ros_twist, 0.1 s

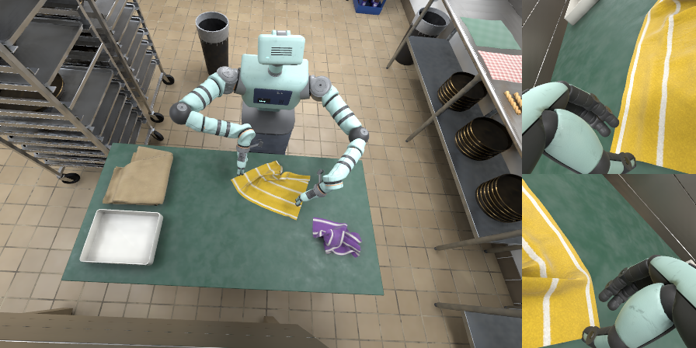R 461 -126 86, 0 0 -100, 98 -20 0, 30, tips 13 18 104, 18 60 105, 3 61 105. L 611 175 86, 0 1 -100, -44 90 0, 30, tips 13 -18 104, 18 -61 105, 3 -60 105. Base. Camera 986 -85 1147, -43 5 -90, -3 100 7

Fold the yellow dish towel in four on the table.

right_twist: {linear: {x: 0.004, y: -0.019, z: -0.004}, angular: {x: 0.00, y: 0.00, z: 0.00}}
right_gripper: {position: 0.030}
right_thumb: {thumb_x: 0.000, thumb_y: 0.000, thumb_z: 0.000}
right_index: {index_x: 0.000, index_y: 0.000, index_z: 0.000}
right_middle: {middle_x: 0.000, middle_y: 0.000, middle_z: 0.000}
left_twist: {linear: {x: 0.004, y: -0.018, z: 0.001}, angular: {x: 0.02, y: 0.00, z: 0.00}}
left_gripper: {position: 0.030}
left_thumb: {thumb_x: 0.000, thumb_y: 0.000, thumb_z: 0.000}
left_index: {index_x: 0.000, index_y: 0.000, index_z: 0.000}
left_middle: {middle_x: 0.000, middle_y: 0.000, middle_z: 0.000}
cmd_vel: {linear: {x: 0.091, y: -0.077}, angular: {z: -0.01}}
